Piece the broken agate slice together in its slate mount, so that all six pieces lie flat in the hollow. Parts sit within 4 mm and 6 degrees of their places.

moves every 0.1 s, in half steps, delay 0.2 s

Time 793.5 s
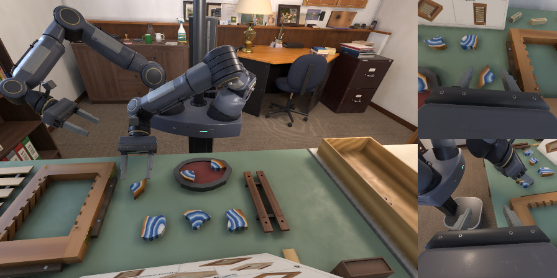C536 R406598396583555502503499400072e377525459 L453614351506559419400500493064e516539390

hold
hold
hold
hold
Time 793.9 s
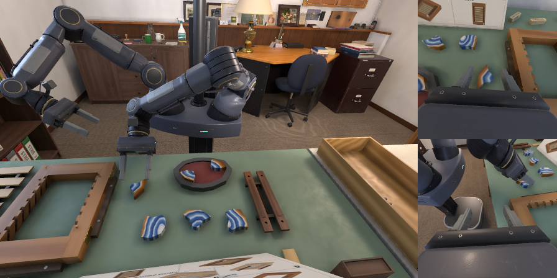C536 R406598396583555502503499400072e377525459 L453614351506559419400500493064e516539390

hold
hold
R504498502 L504498502
R506498500 L504498504
hold
L502498502
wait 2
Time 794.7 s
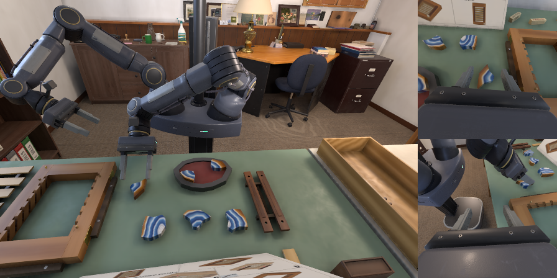C536 R406598396583555502503499400072e377525459 L453614351506559419400500493064e517539390

L502502500
L502508498
L502516494
L504522492
L504524492
L502524494500498502500
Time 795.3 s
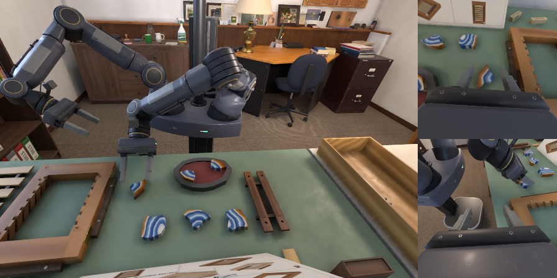C536 R406598396583555502503499400072e377525459 L453617350506559419400500493064e516541390

L502520498
L502512500500500500500
L502506502
hold
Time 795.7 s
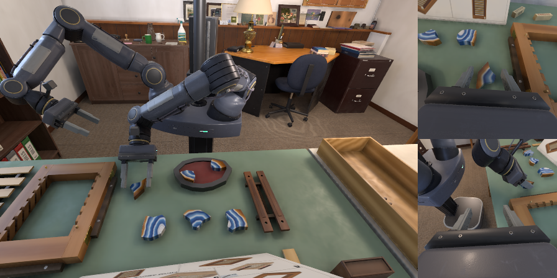C536 R406598396583555502503499400072e377525459 L454622349506559419400500492064e515544389

hold
L502498502500500500460
L502498502500500500460
L502498502500500500460
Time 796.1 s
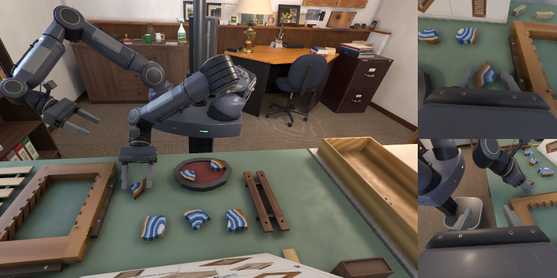C536 R406598396583555502503499400072e377525459 L454623349506559419400500493064e515544389

L502498502500500500460
L502498502500500500490
L502498502500500502490
L502498502500500502490
L502494500
